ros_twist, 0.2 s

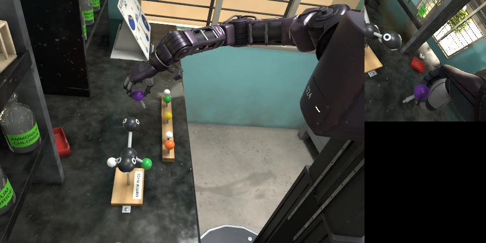R 537 -204 202, 7 -11 -99, 95 29 3, 28, tips 12 19 104, 20 59 105, 5 59 105, -9 36 47, -18 35 42. Base. Camera 439 491 727, -6 -75 -66, -99 -4 13

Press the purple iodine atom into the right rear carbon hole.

twist: {linear: {x: 0.125, y: 0.183, z: 0.094}, angular: {x: 0.08, y: 0.58, z: 0.30}}
gripper: {position: 0.013}
thumb: {thumb_x: 0.000, thumb_y: 0.000, thumb_z: 0.000}
index: {index_x: 0.000, index_y: 0.000, index_z: 0.000}
middle: {middle_x: 0.000, middle_y: 0.000, middle_z: 0.000}
ring: {ring_x: 0.000, ring_y: 0.000, ring_z: 0.000}
little: {little_x: 0.000, little_y: 0.000, little_z: 0.000}
cmd_vel: {linear: {x: 0.000, y: 0.000}, angular: {z: 0.00}}
